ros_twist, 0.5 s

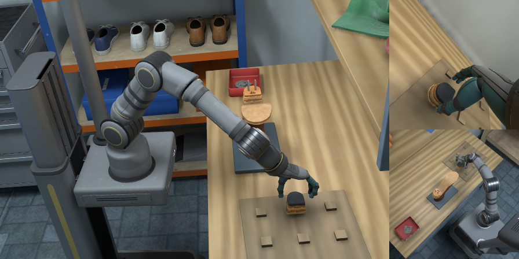R 549 -190 78, 0 0 -100, 100 6 0, 65, tips 13 1 105, 18 78 105, 3 79 105. Base. Camera 444 -1151 1002, -12 80 -58, 99 7 -10

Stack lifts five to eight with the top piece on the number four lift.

twist: {linear: {x: 0.000, y: 0.000, z: -0.078}, angular: {x: 0.00, y: 0.00, z: 0.00}}
gripper: {position: 0.063}
thumb: {thumb_x: 0.000, thumb_y: 0.001, thumb_z: 0.000}
index: {index_x: 0.000, index_y: -0.002, index_z: 0.000}
middle: {middle_x: 0.000, middle_y: -0.001, middle_z: 0.000}
cmd_vel: {linear: {x: 0.000, y: 0.000}, angular: {z: 0.000}}
